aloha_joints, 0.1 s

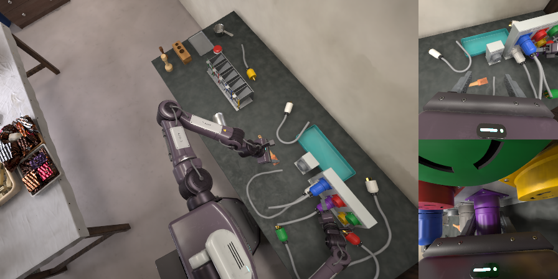R joints 21 18 -22 55 -48 -5 67, 573 -87 62, 42 69 -59, 7 -67 -74, 49. L joints 57 89 -85 133 -25 -28 92, 443 244 279, 63 -23 -74, -34 -94 0, 74. Torso joints 898. Base. Camera 170 75 1393, 2 33 -94, 89 -44 -13
[1.003, 1.552, -1.488, 2.329, -0.429, -0.488, 1.608, 0.67, 0.362, 0.307, -0.380, 0.957, -0.831, -0.094, 1.175, 0.44, 0.898, 0.000, 0.000, 0.000]

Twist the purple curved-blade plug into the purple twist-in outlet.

[1.003, 1.549, -1.488, 2.325, -0.430, -0.487, 1.609, 0.67, 0.372, 0.301, -0.379, 0.948, -0.818, -0.084, 1.168, 0.35, 0.898, 0.000, 0.000, 0.000]
